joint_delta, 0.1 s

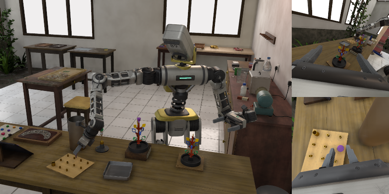R joints 78 85 -114 86 -124 70 -55, 289 -648 858, -17 -55 -82, -96 28 1, 36. L joints -4 18 13 116 -80 80 -64, 380 145 1016, 29 -95 -9, -96 -30 0, 110. Torso joints 462. Base. Camera 1675 -481 1649, -93 14 -33, 14 99 2

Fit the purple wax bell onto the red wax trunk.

R488492495479504477499500 B500500500
